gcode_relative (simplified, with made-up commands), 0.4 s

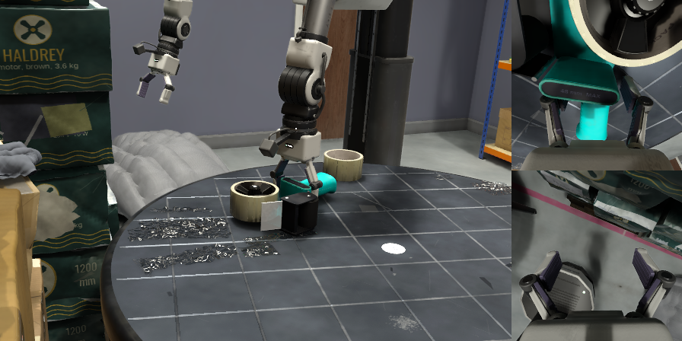R 574 -93 795, 37 15 -92, 41 -91 1, 96. L 436 588 740, 0 0 -100, 46 -89 0, 68. Camera 895 1526 1149, -35 -88 -32, -93 36 3

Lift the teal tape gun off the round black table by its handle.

T2 G91 G1 X-0.1 Y0.0 Z-0.3 A-0.1 B0.1 C0.0 S29.5
